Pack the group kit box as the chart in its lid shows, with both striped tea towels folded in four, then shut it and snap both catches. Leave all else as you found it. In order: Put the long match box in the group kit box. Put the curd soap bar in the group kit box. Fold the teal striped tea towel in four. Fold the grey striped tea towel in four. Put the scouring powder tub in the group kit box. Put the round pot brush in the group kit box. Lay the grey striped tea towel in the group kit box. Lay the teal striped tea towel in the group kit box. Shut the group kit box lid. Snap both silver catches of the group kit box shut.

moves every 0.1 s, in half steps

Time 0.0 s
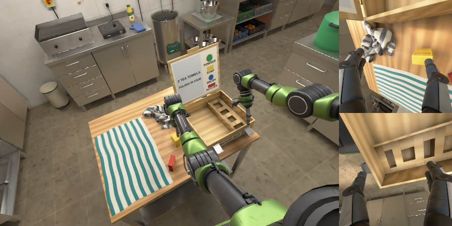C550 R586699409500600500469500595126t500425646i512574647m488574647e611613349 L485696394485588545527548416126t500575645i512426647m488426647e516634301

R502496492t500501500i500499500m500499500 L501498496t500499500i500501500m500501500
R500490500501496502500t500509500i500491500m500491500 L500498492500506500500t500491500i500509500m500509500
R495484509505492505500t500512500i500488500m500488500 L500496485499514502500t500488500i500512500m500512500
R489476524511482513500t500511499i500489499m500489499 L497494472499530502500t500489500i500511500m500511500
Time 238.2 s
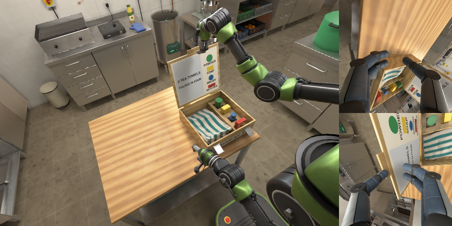C550 R525615460482593533532537413030t500476645i512524647m488523647e593621380 L515694343471579554441441555030t500524645i512477647m488477646e583670228

hold
hold
R504492509t500498500i500502500m500502500
R492486512
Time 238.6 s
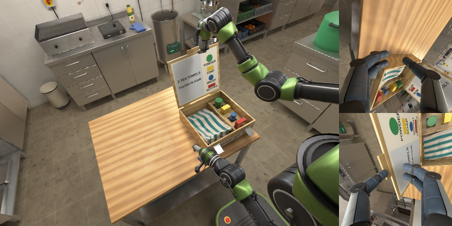C550 R526615462482593533531537413032t500475645i512524647m488524647e593621380 L516694343471579554441440555030t500524645i512477647m488477646e583670227

R484484520i500501500
R480490526
R481502530
R484516529
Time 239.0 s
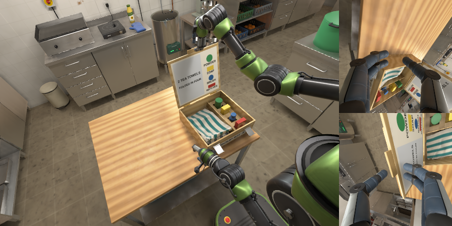C550 R522614466483593533531537413034t500474645i512525647m488525647e592615382 L516694343471579554441440555030t500524645i512477647m488477646e583670227

R489530526
R492540521
R494540515
R495536511
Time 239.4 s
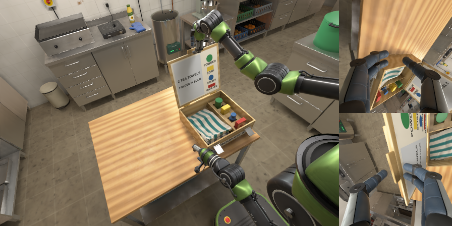C550 R520621470482593533531537413034t500474645i512525647m488525647e592613383 L516694343471579554441440555030t500524645i512477647m488477646e583670227

R498528508
R500520506
hold
hold
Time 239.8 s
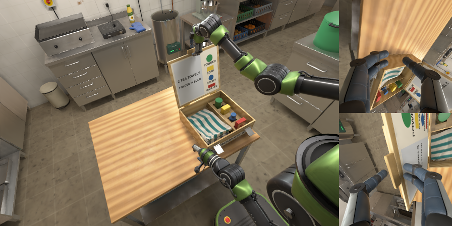C550 R520624471482593533531537413034t500474645i512525647m488525647e593614383 L516694343471579554441440555030t500524645i512477647m488477646e583670227

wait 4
R501498496
hold
hold
hold
Rt500504500i500495500m500496500
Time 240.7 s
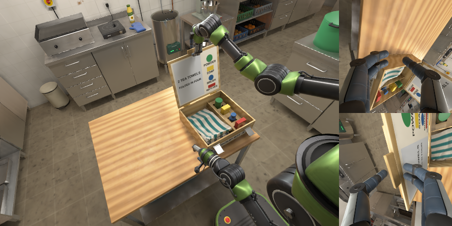C550 R519624471482593533531537413034t500474645i512525647m488525647e593614383 L516694343471579554441440555030t500524645i512477647m488477646e583670227

Rt500505500i500494500m500495500
Rt500505500i500494500m500495500
Rt500505500i500494500m500495500
Rt500505500i500494500m500495500
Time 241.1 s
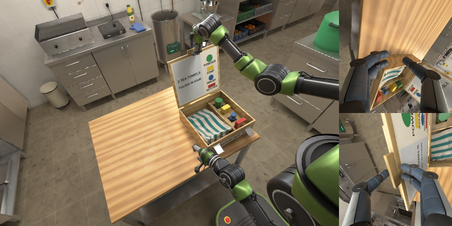C550 R519624471482593533531537413022t500480645i512518647m488519647e593614383 L516694343471579554441440555030t500524645i512477647m488477646e583670227

Rt500505500i500494500m500495500
Rt500505500i500494500m500495500
Rt500499500i500494500m500495500
Rt500499500i500494500m500499500
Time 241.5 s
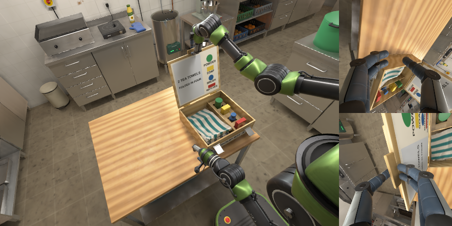C550 R519624471482593533531537413013t500483646i512512647m488514647e593614383 L516694343471579554441441555030t500524645i512477647m488477646e583670227

Rt500503499i500498499m500499499
Rt500509497i500496498m500496498
Rt500514495i500493496m500492497
Rt500515494i500490495m500490496
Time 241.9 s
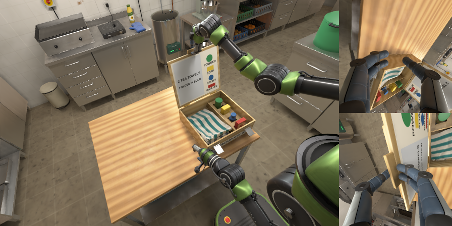C550 R519624471482593533531537413011t500484645i512511647m488514646e593614383 L516694343471579554441441555030t500524645i512477647m488477646e583670227

hold
hold
R507494490501500502500
R514492479503500503500
R524490459507500504500
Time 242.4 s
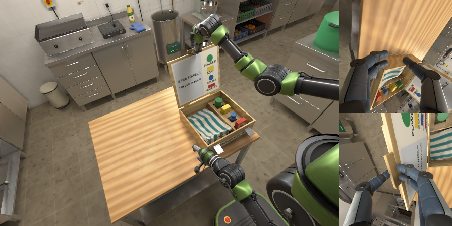C550 R520624470482593533532537413010t500485645i512511646m488513646e593616382 L516694343471579554441441555030t500524645i512477647m488477646e583670227

R535488441511500505500
R545488421513500506500
R551490408512500508500
R555496401512502508500
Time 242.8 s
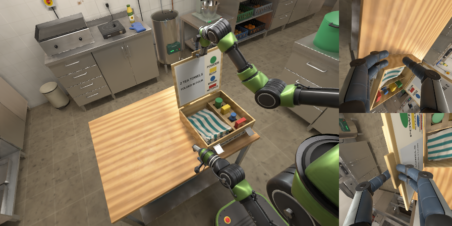C550 R526622458479590538531544415008t500486645i512510646m488513646e596631376 L516694343471579554441441555030t500524645i512477647m488477646e583670227

R557502400514502508500
R555508399515502506500t500510496m500490497
R555512401515500506500
R555518401513500506500
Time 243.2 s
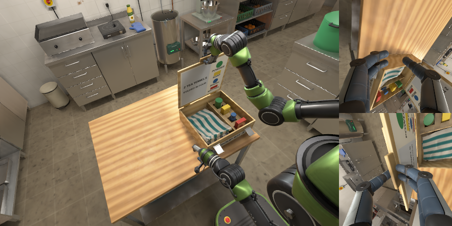C550 R535622441475585546528552419006t500487644i512509646m488512646e601648366 L516694343471579554441441555030t500524645i512477647m488477646e583670227

R554524403512500508500
R554530403512500508500
R554536405512500508500
R553542407513500506500
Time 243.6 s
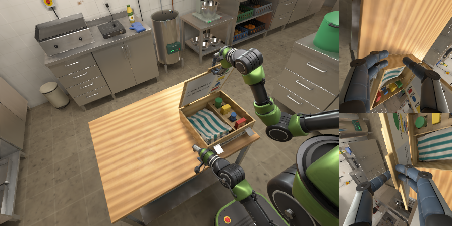C550 R544627425470580553525560424005t500488644i512508645m488512646e609662353 L516694343471579554441441555030t500524645i512477647m488477646e583670228

R552546409513502506500
R549552412513502506500i500493498m500490496
R548556416514502508500
R546562417514500508500
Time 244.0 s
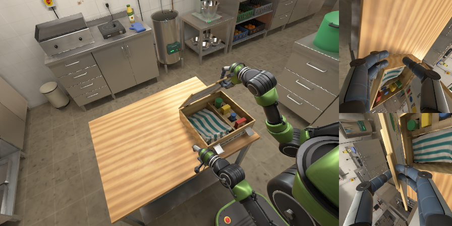C550 R552636410468574559522567429004t500489644i512508646m488512646e622673340 L516694343471579554441441555030t500524645i512477647m488477646e583670228

R545566421514500508500t500508497i500492497
R544572423513500506500
R541576426513500506500
R538580432512500508500i500491496m500489495
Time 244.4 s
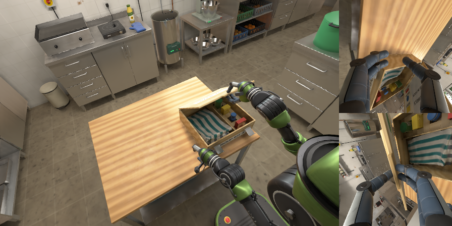C550 R559648397465567565519573435004t500489644i512508646m488511646e642681327 L516694343471579554441441555030t500524645i512477647m488477646e583670228

R537582435514500508500
R536586439514500508500
R533590443514500508500
R529590448512500508500
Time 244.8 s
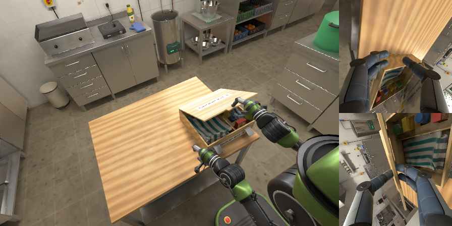C550 R565663387462560570516579441003t500489644i512508646m488511646e664682320 L516694343471579554441441555030t500524645i512477647m488477646e583670228

R526588453513500506500
R521584460511500505500
R520580466511500505500
R516576471510500507500
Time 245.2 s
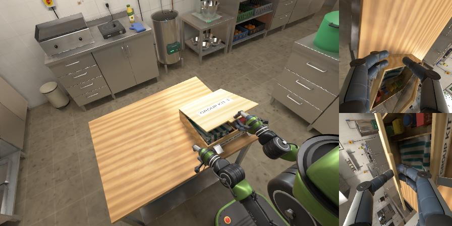C550 R569678380460553575513584447003t500489644i512508646m488511646e677681318 L516694343471579554441441555030t500524645i512477647m488477646e583670228

R515572475509500507500
R512566478507500504500
R512560480507500504500
R509552484505500504500
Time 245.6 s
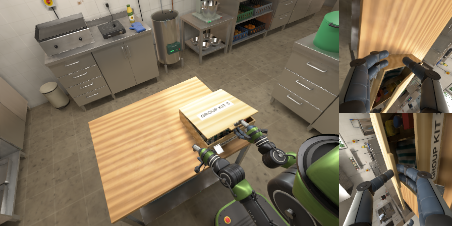C550 R570690377458547577510587452004t500489644i512508646m488511646e682680319 L516694343471579554441441555030t500524645i512477647m488477646e583670228

R508546486505500504500
R507540490503502503500
R505538489503502503500
R505534491503502503500
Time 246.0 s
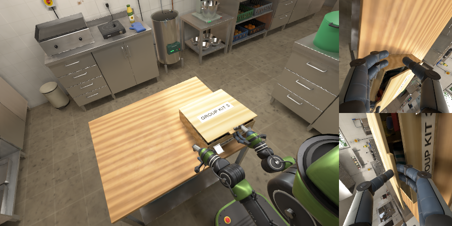C550 R571697376457544579508589455004t500488644i512508646m488511646e682680320 L516694343471579554441441555030t500524645i512477647m488477646e583670228

R505530491503500503500
R504526493
R504524493502500501500
R504520493502502501500
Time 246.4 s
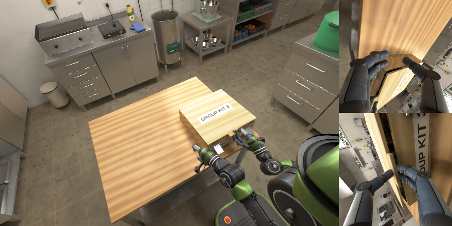C550 R571703375456542579508590457004t500488644i512508646m488511646e682680320 L516694343471579554441441555030t500524645i512477647m488477646e583670228

R504516495
R504512495
R504508495t500508497m500488494
R504504495500500500500
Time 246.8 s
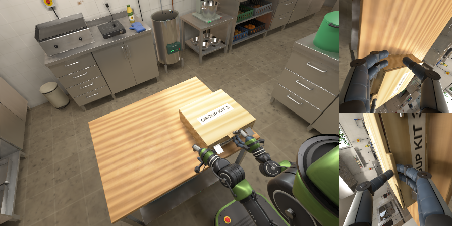C550 R571706375456541580507590458004t500488644i512508646m488511646e681680320 L516694343471579554441441555030t500524645i512477647m488477646e583670228

hold
hold
hold
R501498498500500500500
hold
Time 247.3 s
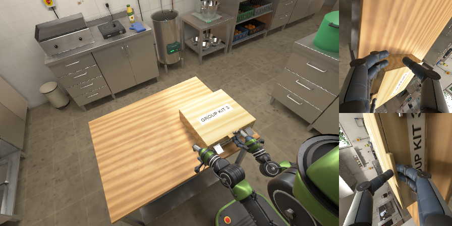C550 R571706375456540580507591458004t500488644i512508646m488511646e681680320 L516694343471579554441441555030t500524645i512477647m488477646e583670228

hold
hold
R501498496t500505498i500495498m500493497 Lt500507500i500493500m500493500
Rt500501500i500499500m500499500 Lt500516500i500485500m500485500
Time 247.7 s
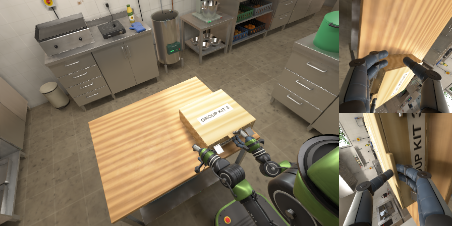C550 R571706375455540580507591459005t500487645i512508646m488511646e681680320 L516694343471579554441440555037t500528645i512474647m488474647e583670228

R502496494498502501500t500499500i500501500m500501500 Lt500523500i500478500m500477500
Rt500498500i500503500m500503500 Lt500523500i500476500m500476500
Rt500497500i500504500m500503500 Lt500516500
Rt500494500i500509500m500506500
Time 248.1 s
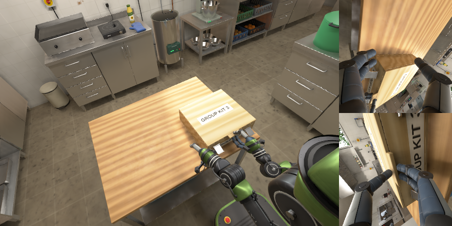C550 R571706374456540580507590458012t500484645i512512647m488515646e681680320 L516694343471579554441440555087t500552646i512449647m488449647e583670228

Rt500485501i500517500m500515500
Rt500478500i500522500m500522500
Rt500474500i500527500m500526500
Rt500474500i500528500m500526500
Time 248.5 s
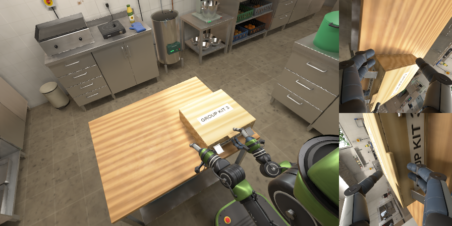C550 R571706375456541580507590458062t500459646i512538647m488539647e681680320 L516694343471579554441440555090t500554646i512447647m488447647e583670228

Rt500483500
hold
hold
hold
R502498499
